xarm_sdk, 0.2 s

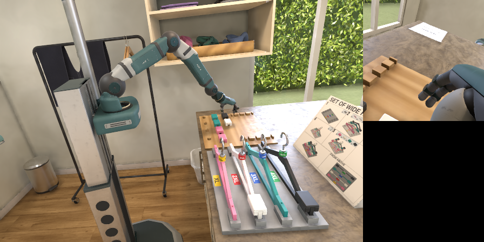R 710 188 115, 11 38 -92, 97 -24 2, 56, tips 15 11 124, 21 82 125, 4 83 126. Base. Camera 169 -946 603, 18 90 -39, 97 -24 -10
arm.set_servo_cartesian([710.5, 187.9, 115.4, 179.0, -23.3, 76.6])
arm.set_gripper_position(499)
arm.move_thumb(15.2, 11.2, 124.5)
arm.move_index(21.5, 82.4, 125.3)
arm.move_middle(4.0, 82.7, 125.8)
base.move(0.0, 0.0, 0.0)

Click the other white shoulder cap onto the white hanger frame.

arm.set_servo_cartesian([719.3, 214.3, 89.4, 180.0, -25.4, 75.7])
arm.set_gripper_position(500)
arm.move_thumb(15.2, 10.9, 124.5)
arm.move_index(21.5, 82.5, 125.3)
arm.move_middle(3.9, 82.6, 125.8)
base.move(-0.2, 0.0, 0.0)
